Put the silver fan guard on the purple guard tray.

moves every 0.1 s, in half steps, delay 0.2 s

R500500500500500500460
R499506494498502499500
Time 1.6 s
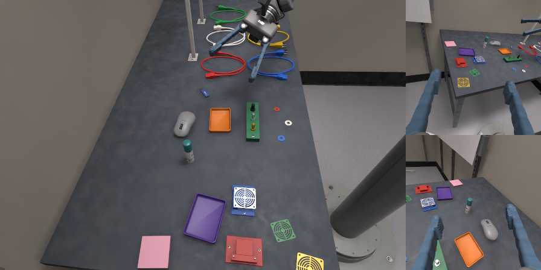C552 R513612395439540432421466551124e602539488 L593612256422540549552495586124e710632244

R497514486496506499500
R495528465489514498500
R494544445485524494500
R494554423482532490500
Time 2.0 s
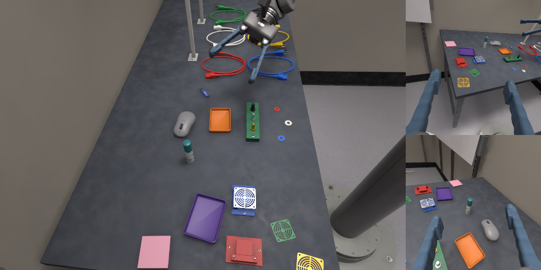C552 R513613393438539432422467553124e600539488 L593612256422540549552495586124e710632244

R498560410481538485500
R504558401483540479500
R510554396486538474500
R512546392489536471500e453720441
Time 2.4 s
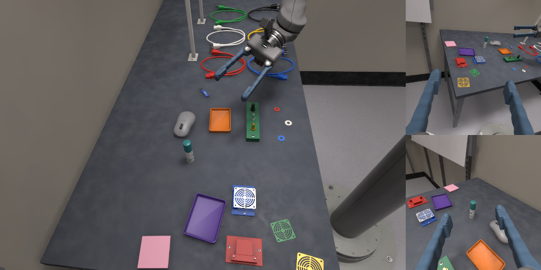C552 R512622380428536440431479569084e588551485 L592612256422540549552495586124e710632244

R516540390491532467500e445706410
R518536391495532465500
R517536396496530463500
R516534402499530463500
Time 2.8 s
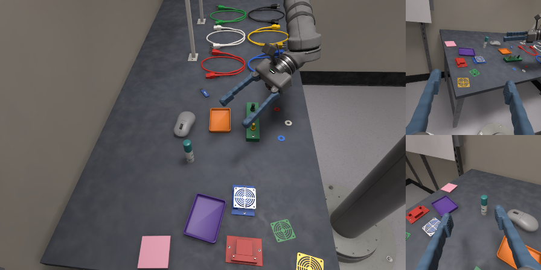C552 R514629362424544453445495584084e579587477 L592612256422540549552495586124e710632244

R515532406499530463500
R514532411501530462500
R513532417504530462500
R512532426505530460500e449534354
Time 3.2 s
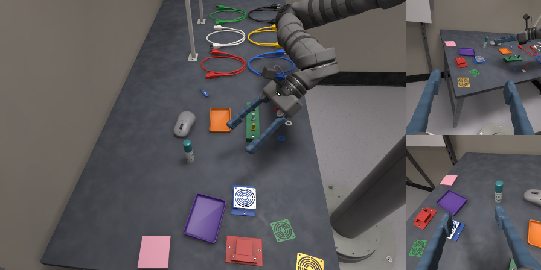C552 R517635345428560465461507592084e568611453 L592612256422540549552495586124e710632244

R511532430507528461500e465534358
R509536436507528461500e482534365
R509536441509528462500e492530369
R506538448510528461500e495520378
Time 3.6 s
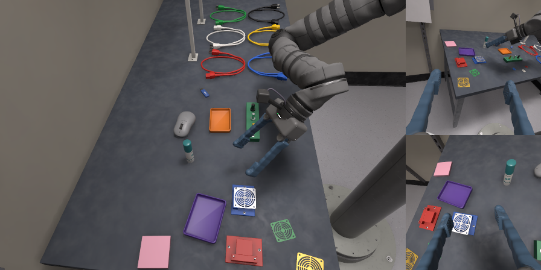C552 R519641331441578480481511598084e559620422 L592612256422540549552495586124e710632244

R506540451511528462500e490504390
R504540459512526465500
R502538465511524469500
R501530474510520475500e495490436
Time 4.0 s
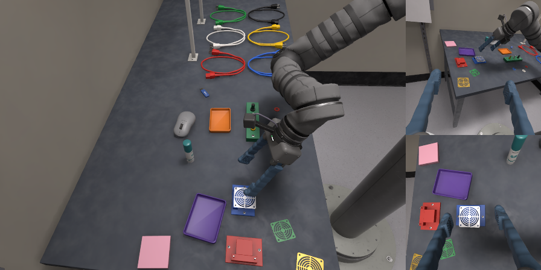C552 R520647324455589492498507600084e558622407 L592612256422540549552495586124e710632244

R498524482507516478500e501498448
R499516487505510486500
R499510494
hold
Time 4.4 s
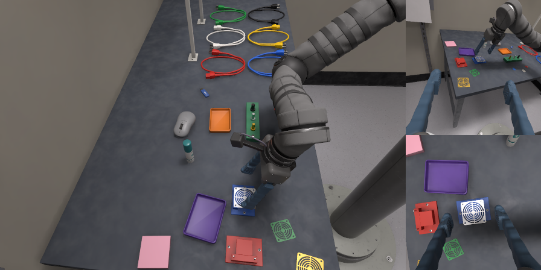C552 R520653319470595503510500599084e557620393 L592612256422540549552495586124e710632244

hold
hold
R493522500
R486546500
R483562500e542544487
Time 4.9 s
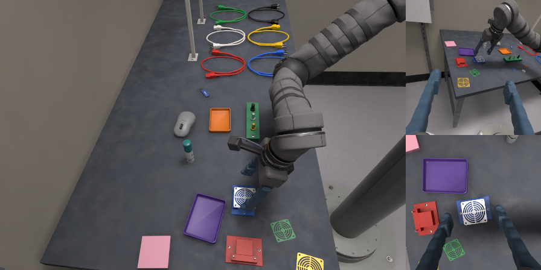C552 R520653319471596503511500599084e557620393 L592612256422540549552495586124e710632244

R483560503e547546484
R489546502
R491534503
hold
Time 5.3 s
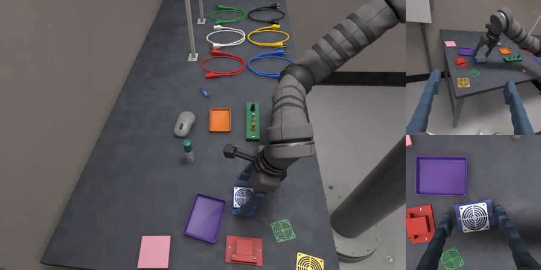C552 R517662319471596503511500599084e563626391 L592612256422540549552495586124e710632244

hold
hold
hold
R500500500500500500468
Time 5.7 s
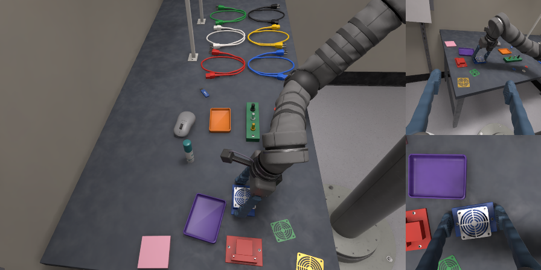C552 R516666319471596503511500599084e566629390 L593612256422540549552495586124e710632244

hold
hold
hold
hold
R500502500
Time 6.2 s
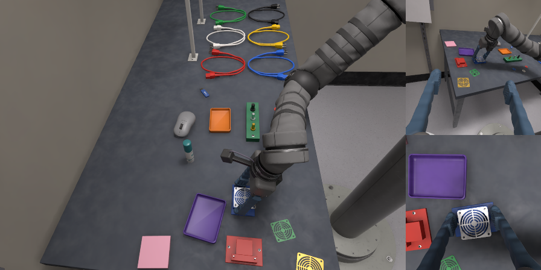C552 R516666319471596503511500599060e566629390 L592612256422540549552495586124e710632244

R500498500
R500494500500500500490
R500486500
R498478499
R497468498500502500500
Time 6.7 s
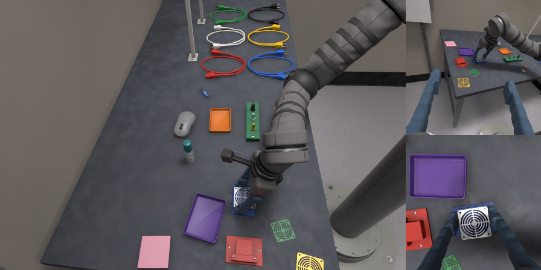C552 R516665319471596503511500599059e566629390 L592612256422540549552495586124e710632244

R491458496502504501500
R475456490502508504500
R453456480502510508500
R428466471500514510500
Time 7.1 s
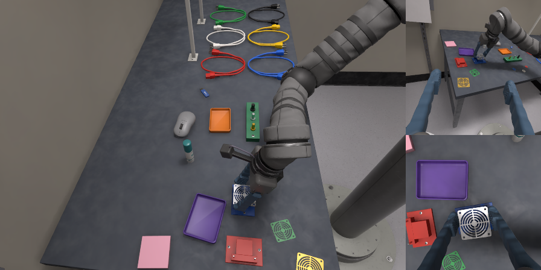C552 R515660319470595504512500599059e563626390 L592612256422540549552495586124e710632244

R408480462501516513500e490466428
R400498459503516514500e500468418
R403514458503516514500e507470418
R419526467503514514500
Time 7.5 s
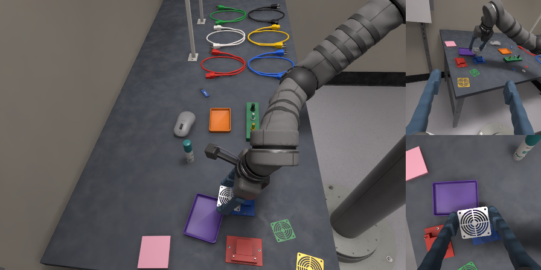C552 R503655314466594508521500598059e560620382 L592612256422540549552495586124e710632244

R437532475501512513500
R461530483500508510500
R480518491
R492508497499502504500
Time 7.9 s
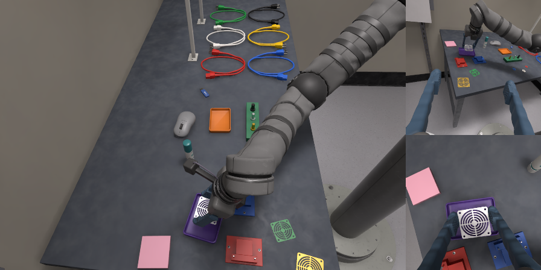C552 R489659308461591513529499596059e561615368 L592612256422540549552495586124e710632244

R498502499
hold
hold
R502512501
